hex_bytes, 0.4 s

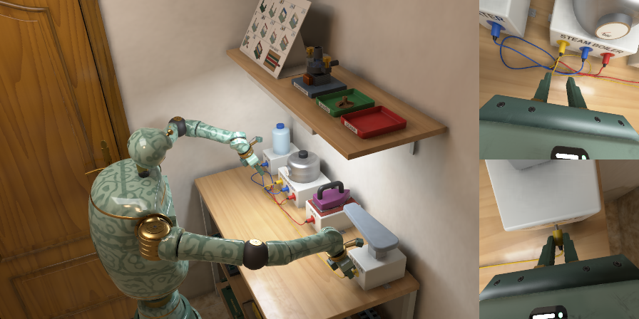R 282 1253 1210, 35 92 14, 35 1 -93, 17. L -11 1167 1805, 41 90 15, 35 0 -94, 30. Base. Camera 2166, -5 52 85, 100 9 0

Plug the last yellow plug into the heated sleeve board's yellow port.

83F7FC81E800800800FFF800800800800800800B91802800802
